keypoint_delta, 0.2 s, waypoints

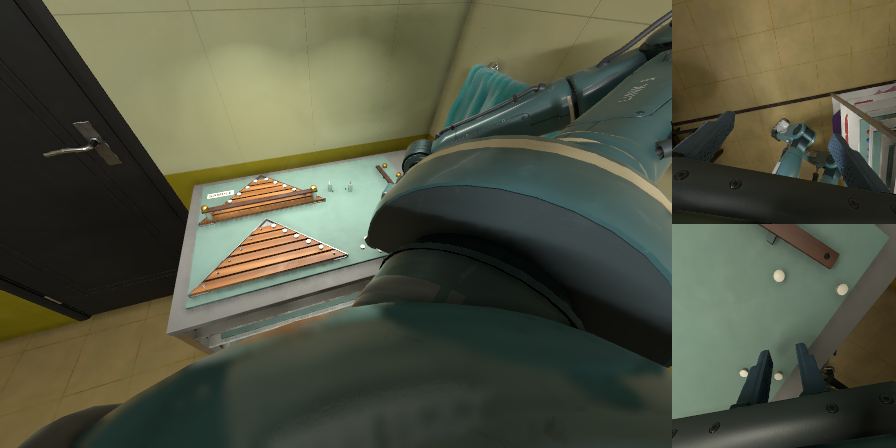R 161 448 378, -1 100 0, 87 1 -50, 29. L -486 266 -246, -1 100 0, 13 0 99, 110. Base. Head -51 48. Camera 503, 0 75 67, 100 0 0

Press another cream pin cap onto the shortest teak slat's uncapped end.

R548500502501500499502500501 L500500500 B500500500
